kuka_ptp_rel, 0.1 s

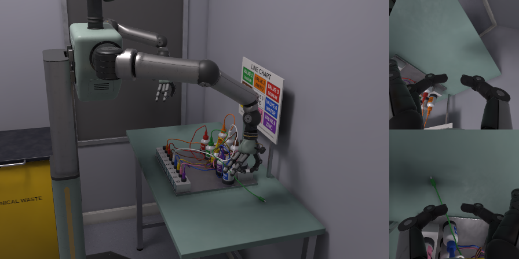R joints 90 25 -129 59 -66 13 -67, 609 -353 133, -9 -20 -98, -96 -23 14, 23, tips 0 -21 129, 23 103 129, 0 20 131, -23 103 129. L joints 89 76 -102 100 -67 2 -22, 494 440 218, 13 -15 -98, 72 70 -1, 22, tips 0 21 129, 23 -102 129, 0 -19 131, -23 -100 131. Torso joints 924. Base. Camera -143 -1787 993, 31 87 -39, 95 -32 3

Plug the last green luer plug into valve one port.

R: PTP_REL {A1 -3.06, A2 -1.14, A3 1.64, A4 -4.00, A5 -0.07, A6 -2.05, A7 -2.52}
R: GRIP(22.5)
L: PTP_REL {A1 0.29, A2 0.10, A3 0.21, A4 0.13, A5 -0.47, A6 0.12, A7 0.07}
L: GRIP(22.2)
SET_torso({t1 -3.1})
